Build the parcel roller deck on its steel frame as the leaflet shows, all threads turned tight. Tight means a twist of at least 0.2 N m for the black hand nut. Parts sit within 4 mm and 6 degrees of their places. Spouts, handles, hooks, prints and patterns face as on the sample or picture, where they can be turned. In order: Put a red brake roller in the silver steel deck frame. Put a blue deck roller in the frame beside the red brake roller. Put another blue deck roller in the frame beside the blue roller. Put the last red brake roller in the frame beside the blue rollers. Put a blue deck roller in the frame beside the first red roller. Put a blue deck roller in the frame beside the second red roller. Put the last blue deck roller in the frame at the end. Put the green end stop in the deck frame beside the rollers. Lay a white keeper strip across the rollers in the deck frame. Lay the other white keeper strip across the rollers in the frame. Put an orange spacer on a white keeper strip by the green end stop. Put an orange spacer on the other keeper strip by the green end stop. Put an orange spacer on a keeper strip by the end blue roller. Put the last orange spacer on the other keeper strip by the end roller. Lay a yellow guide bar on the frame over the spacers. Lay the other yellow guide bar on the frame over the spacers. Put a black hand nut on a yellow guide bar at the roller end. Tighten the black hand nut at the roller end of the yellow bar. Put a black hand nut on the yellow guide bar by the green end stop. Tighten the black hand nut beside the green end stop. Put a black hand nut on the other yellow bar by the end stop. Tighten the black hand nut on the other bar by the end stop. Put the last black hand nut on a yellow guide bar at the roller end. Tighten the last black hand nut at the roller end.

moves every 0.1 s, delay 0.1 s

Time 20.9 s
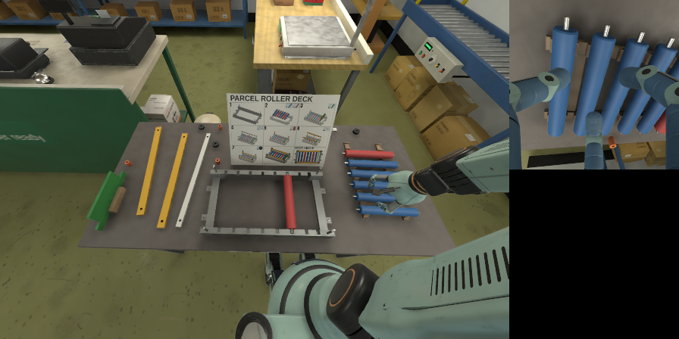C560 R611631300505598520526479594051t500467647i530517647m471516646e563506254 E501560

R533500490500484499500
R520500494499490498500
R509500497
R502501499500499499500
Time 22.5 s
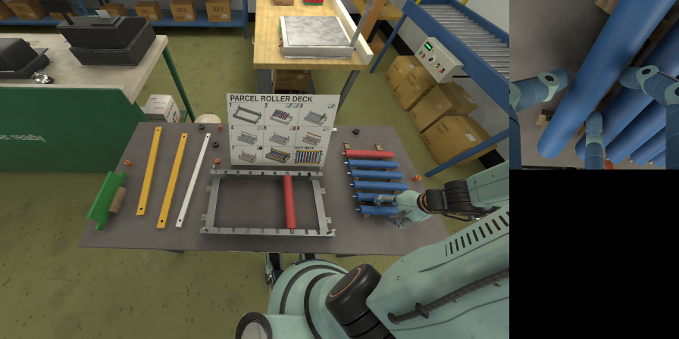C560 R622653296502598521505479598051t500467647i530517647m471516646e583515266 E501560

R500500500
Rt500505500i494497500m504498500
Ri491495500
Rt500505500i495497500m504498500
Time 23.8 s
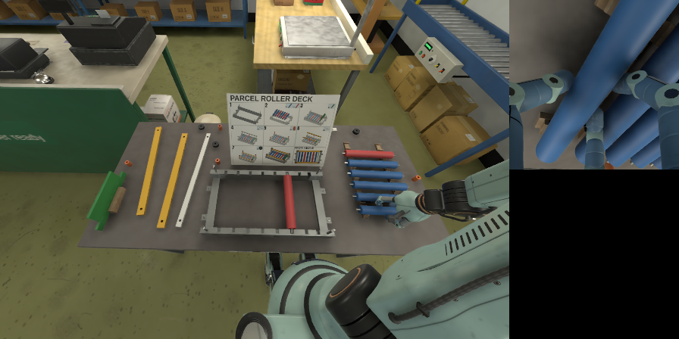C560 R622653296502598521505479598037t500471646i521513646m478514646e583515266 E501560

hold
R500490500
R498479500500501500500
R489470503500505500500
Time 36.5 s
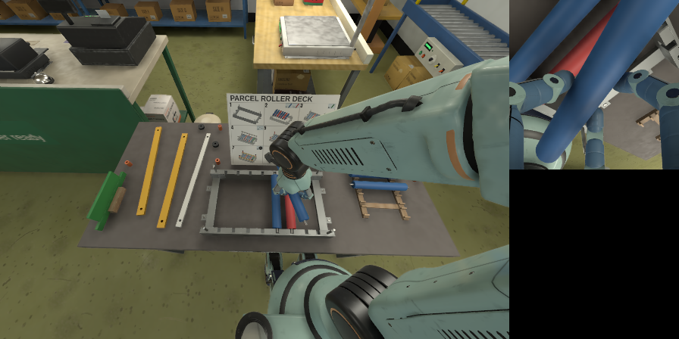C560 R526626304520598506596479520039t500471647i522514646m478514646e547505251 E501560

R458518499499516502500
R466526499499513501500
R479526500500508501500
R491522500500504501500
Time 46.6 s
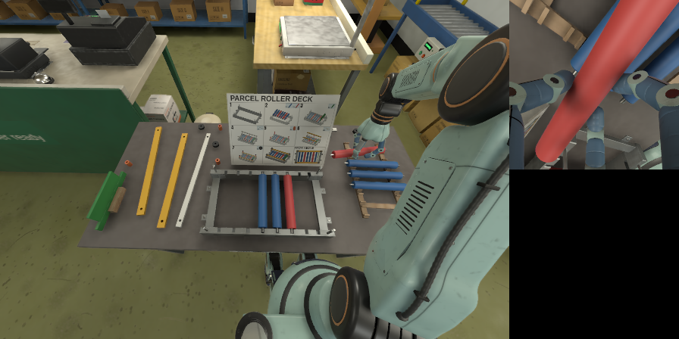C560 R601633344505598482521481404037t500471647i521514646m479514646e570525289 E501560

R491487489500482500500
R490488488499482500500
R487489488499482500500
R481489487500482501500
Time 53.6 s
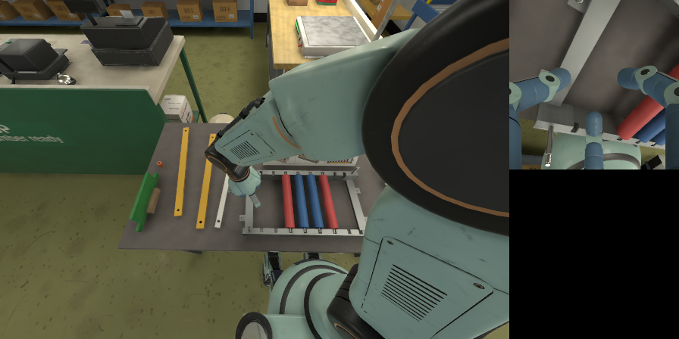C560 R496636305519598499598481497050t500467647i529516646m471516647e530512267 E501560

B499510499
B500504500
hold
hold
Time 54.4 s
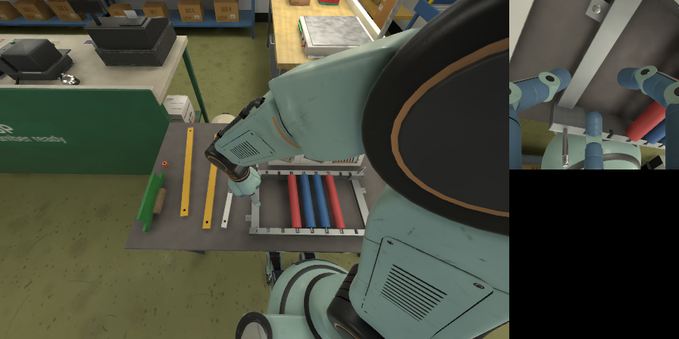C560 R496636305519598499598481497050t500467647i529516646m471516647e530512267 E501560

R509500501500498500500t500499500m499501500
R520499502500495500500
R534499503500491500500
R544498505500488500500
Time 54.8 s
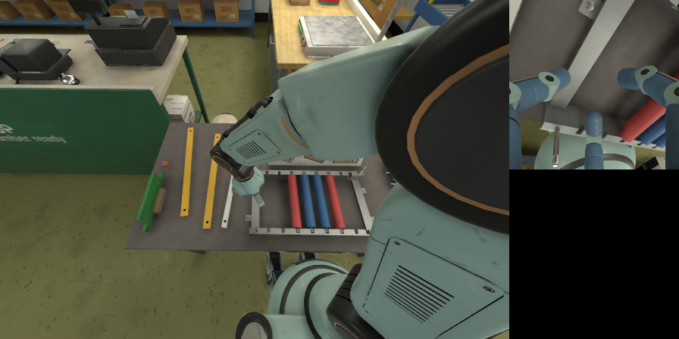C560 R502636305519598500598481502051t500466647i529516646m471517647e534510265 E501560

R549498505500487500500
R551498505500487500500
R552498505500486499500
R552498505500486499500
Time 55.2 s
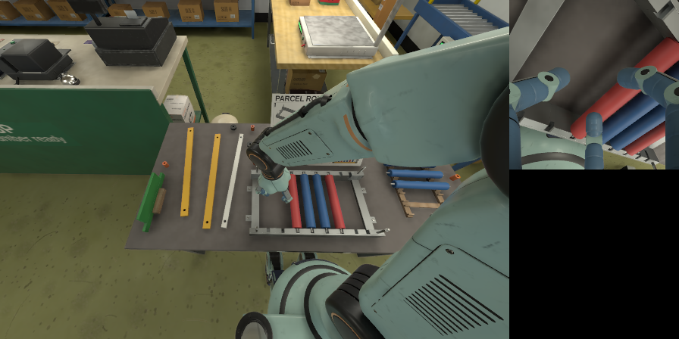C560 R524635308518598504596481522052t500466647i529516646m470517647e544507259 E501560

R552498505500486500500
R552498505500486500500
R552499506501486499500
R552499506501486499500
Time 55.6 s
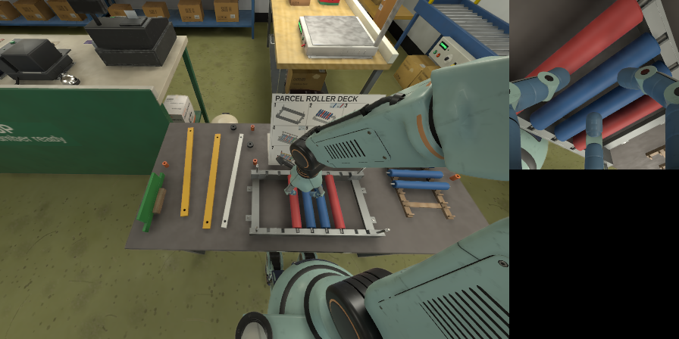C560 R550634310517598508588481544052t500466647i529516646m470517647e550505253 E501560

R553498506500486499500
R552498506500486499500
R553498507501486499500
R553498507501487499500
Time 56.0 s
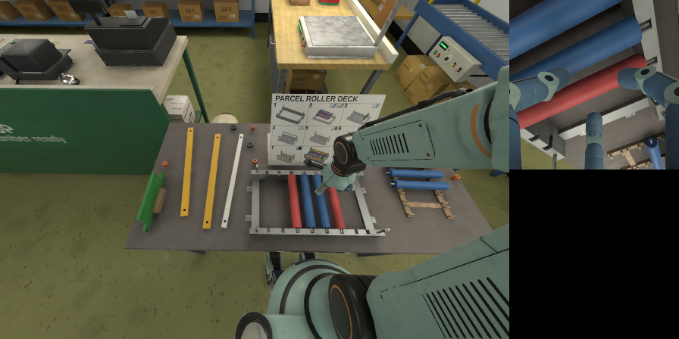C560 R573634313515598512576481562052t500466647i529516646m470517647e553505252 E501560

R553498506500487499500
R553498506500486499500
R553499507500486499500
R553499507500486499500
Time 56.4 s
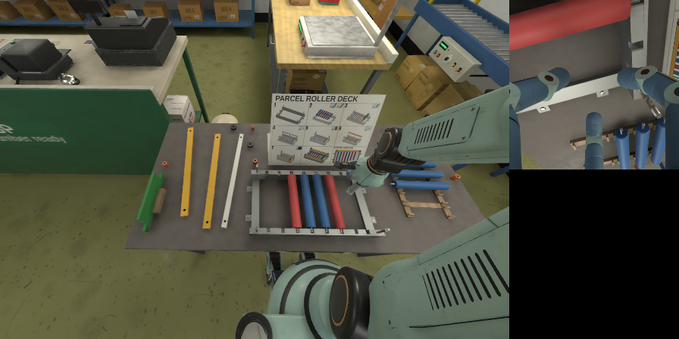C560 R596633315512598515561481577052t500466647i529516646m470517647e558506257 E501560

R553499506501486499500
R553499506501487499500
R553499506500487499500
R552499506500486499500
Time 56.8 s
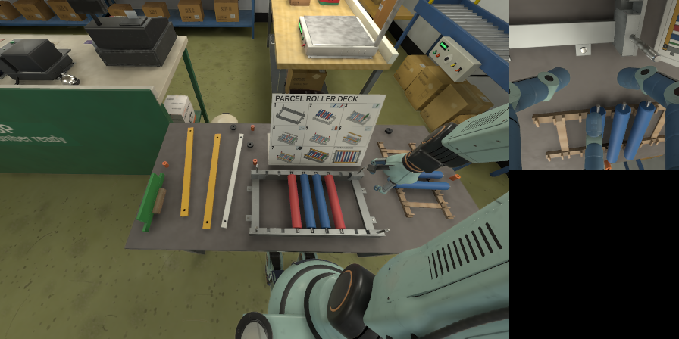C560 R616632317509598518547480586052t500466647i529516646m470517647e569510264 E501560

R553499506500486499500
R553499506500486499500
R553499506501486500500
R551499506501486500500
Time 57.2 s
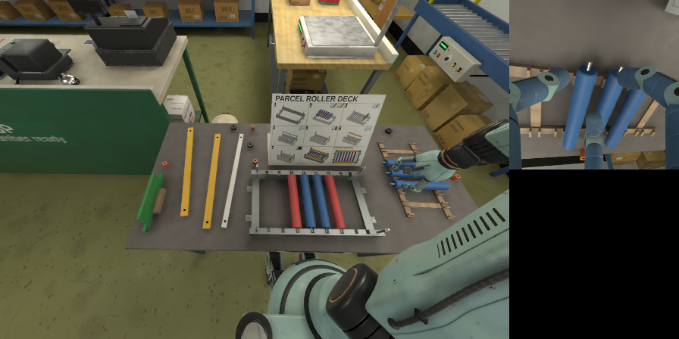C560 R643632320505598519524480595052t500466647i529516646m470517647e584517269 E501560

R549499505501487499500
R547499505500488499500
R536499504500491499500
R524500503500494499500
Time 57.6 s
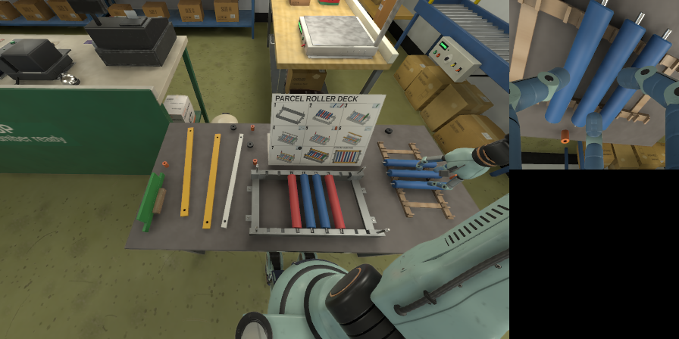C560 R662631322502598520507480598052t500466647i529516646m470517647e597525272 E501560

R512500501501497499500
hold
hold
hold
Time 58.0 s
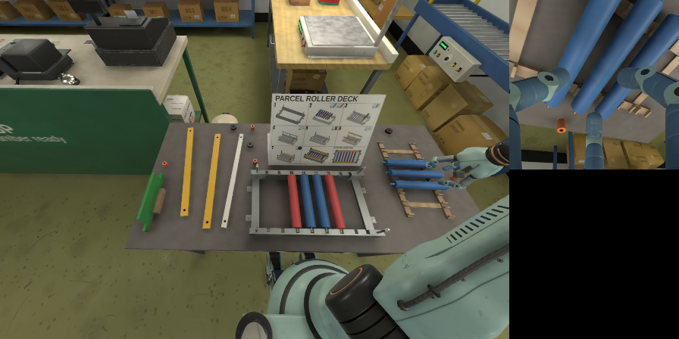C560 R665631322502598521504479598052t500466647i529516646m470517647e599527272 E501560

R499508500
R499517499
R499528497
R498535496
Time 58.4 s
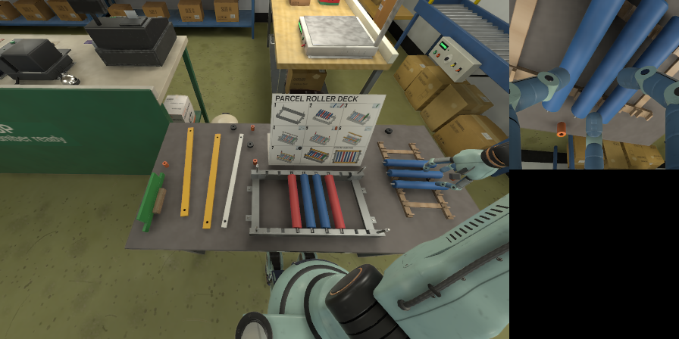C560 R665638321502598521504479598052t500466647i529516646m470517647e601529274 E501560

R498534498500501500500
R499528501i501501500
R500520502
R500513502
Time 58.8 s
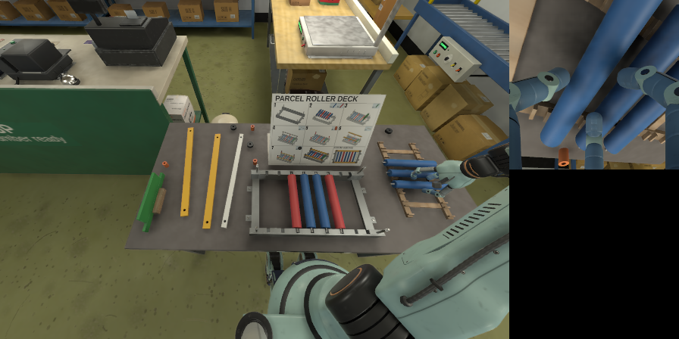C560 R665650321502598521505479598052t500466647i529517646m470517647e605534277 E501560

R500507501
hold
hold
Rt500506500i495497500m505497500
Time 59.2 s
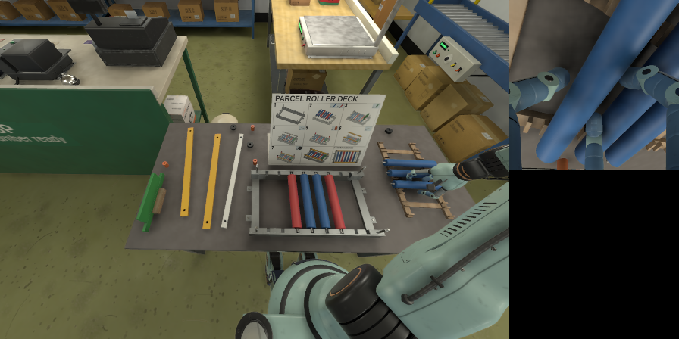C560 R665652322502598521505479598052t500466647i530517646m470517647e606535277 E501560

Ri491495500m509495500
Rm506497500
Rt500501500i496498500m504497500
Rt500503499m502498499
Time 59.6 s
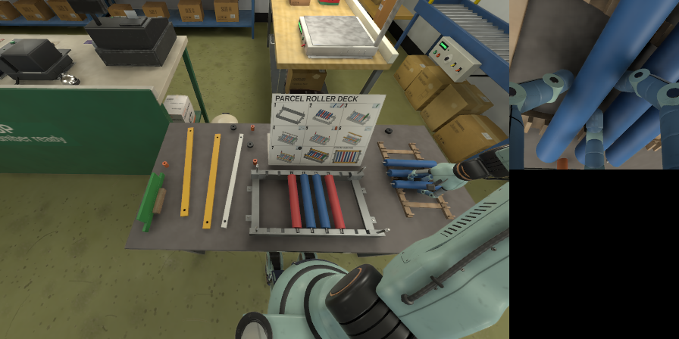C560 R665652322502598521505479598041t500470647i523514647m476514647e606535277 E501560

Rt500505498i496497498m505497498
hold
Rt500506498m505497498
Rt500505499
hold
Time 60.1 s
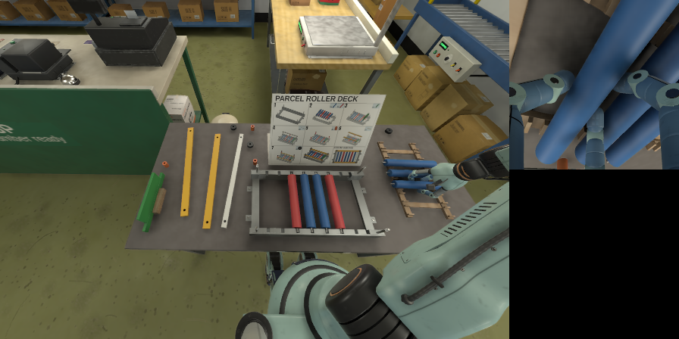C560 R665652322502598521505479598038t500471647i522514646m479514646e606535277 E501560

hold
R500489500
R499478500500499500500
R492469498500495500500
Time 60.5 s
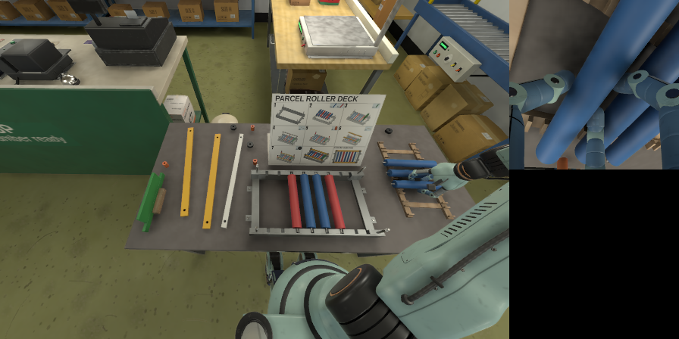C560 R664649322502598521505479598037t500471647i522514646m479514646e604533276 E501560

R484466496499491500500
R476473494499487500500
R469484493500483500500
R467492492500481501500
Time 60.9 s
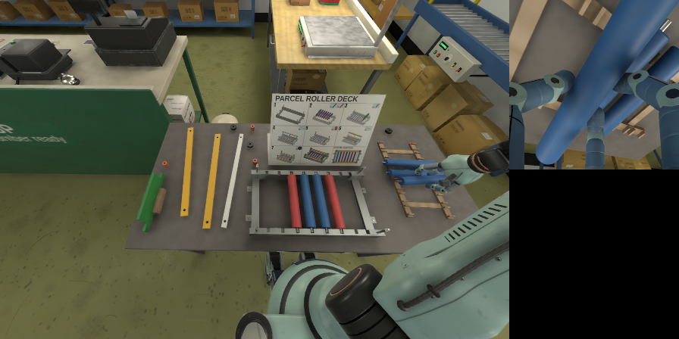C560 R656637320499598520489480597037t500471647i522514646m479514646e595524272 E501560

R467493492500481501500
R468493492500481500500
R468493492500481500500
R467494492499481501500
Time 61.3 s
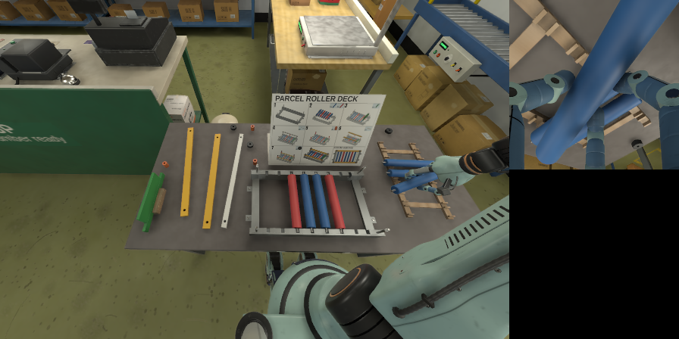C560 R640634316493598519458480589037t500471647i522514646m479514646e587518269 E501560

R467494492499481501500
R467493492500482500500
R468493492500482500500
R467493493499481501500
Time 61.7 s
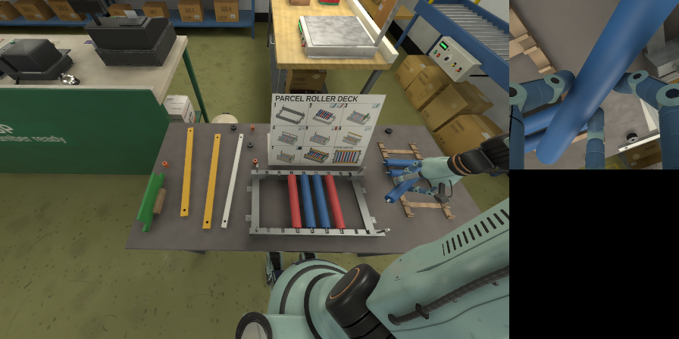C560 R627631313489598517438480576037t500471647i522514646m479514646e578513266 E501560

R468494493499481501500
R468494493500482500500
R467493492500482500500
R467493492500481501500
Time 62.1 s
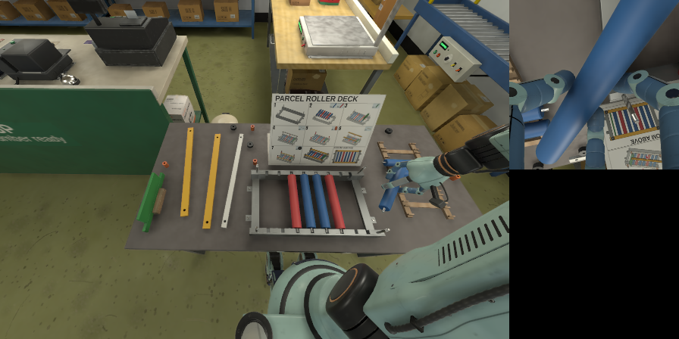C560 R612629309485598512419481555037t500471647i522514646m479514646e570509261 E501560

R468494492500481501500
R468494492500482500500
R467493493500482500500
R467495493500481500500
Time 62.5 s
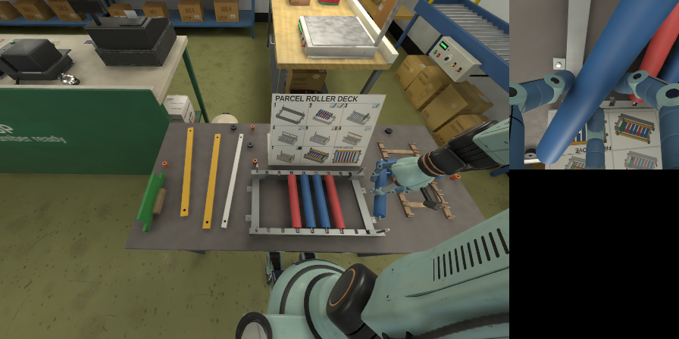C560 R597626306482598507406481530037t500471647i522514646m479514646e561506256 E501560

R469501493500482501500
R473516493499485501500
R479531495500488500500
R488531498500493500500
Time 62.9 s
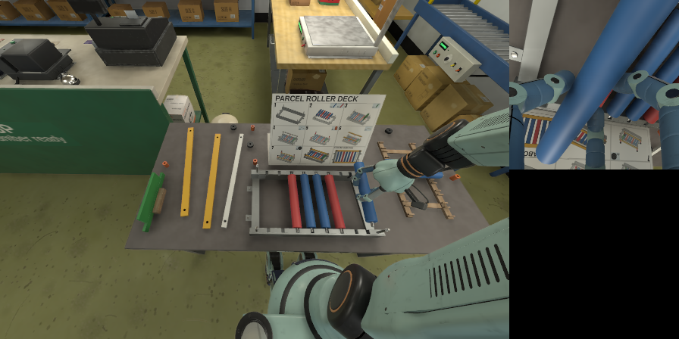C560 R585630303481598502402481506037t500471647i522514646m479514646e560506257 E501560

R496523499
R500513499
hold
hold
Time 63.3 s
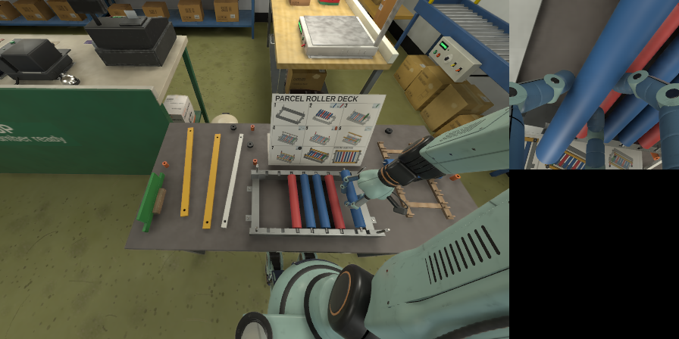C560 R583639302481598501402481502037t500471647i522514646m479514646e562508261 E501560

hold
R501507501
R501515500
R501517500
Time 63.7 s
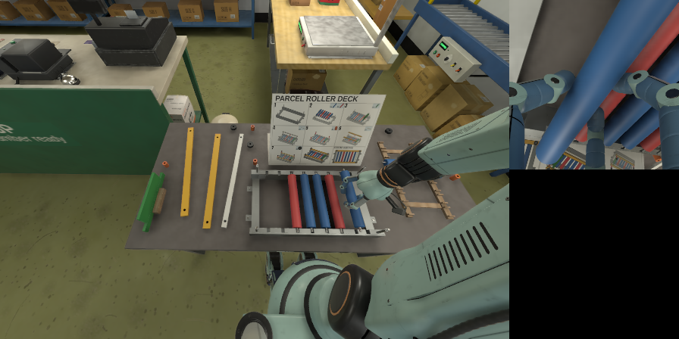C560 R583642302481598501402481502037t500471647i522514646m479514646e564509264 E501560

R501516500
R501513500
R500509499m502497499
Rt500503499i499498500m500498500
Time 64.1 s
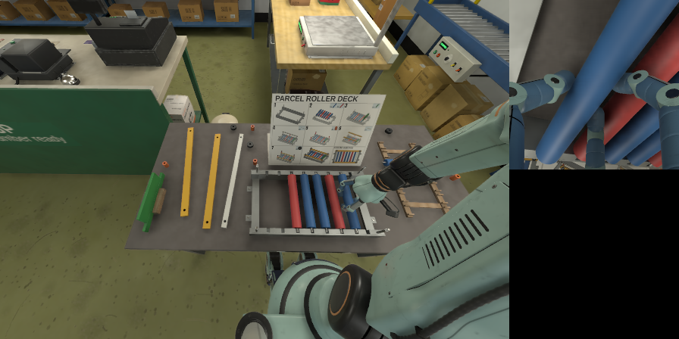C560 R583648302481598501402481502037t500471647i522514646m479514646e567512269 E501560

R500501500t500499499i504501500m496500500
Rt500496500i506502501m493502501
Ri507502501m493502501
Rt500497500i505502500m494502500
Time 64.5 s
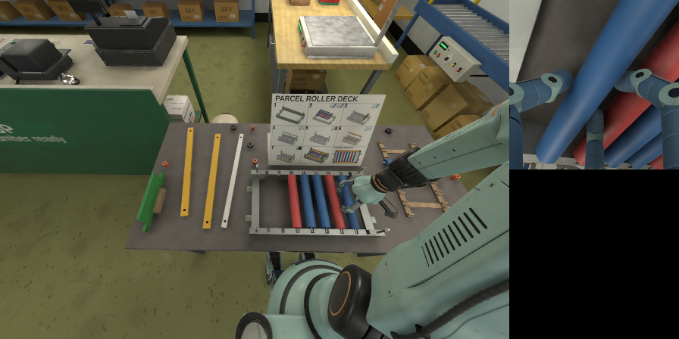C560 R583648302481598501402481502046t500468647i526515647m474516647e568512269 E501560

Rt500499500i502501500m497501500
Rm499500500
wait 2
R500491500
R501481500499501500500t500499500i501501500m500501500
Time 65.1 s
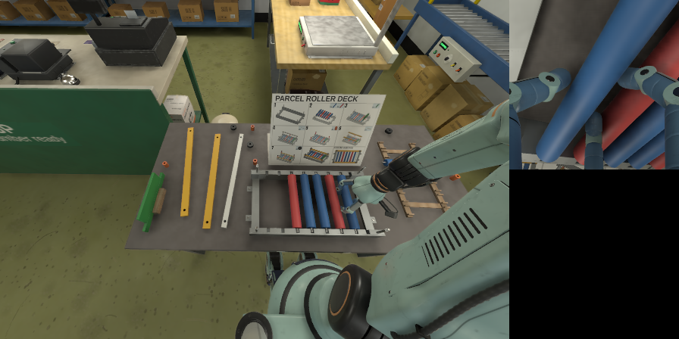C560 R583648302481598501402481502050t500467647i528516647m471516647e567511268 E501560

R509473503500505500500
R520470508500511500500
R534477513500518501500
R544487517500524501500
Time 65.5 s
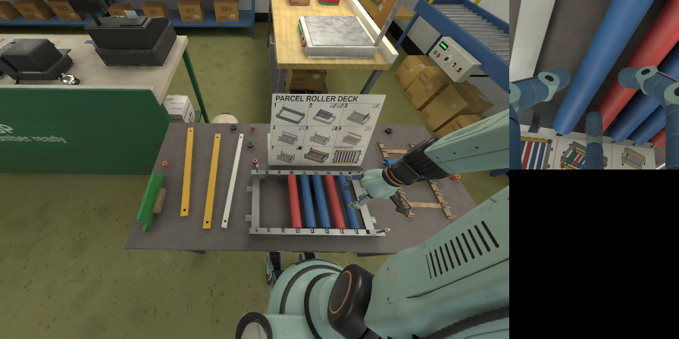C560 R590636305481598504403481514052t500466647i529517647m471517647e565509262 E501560

R547494519500526500500
R547496519500526500500
R548497518500527500500
R549498518500527499500
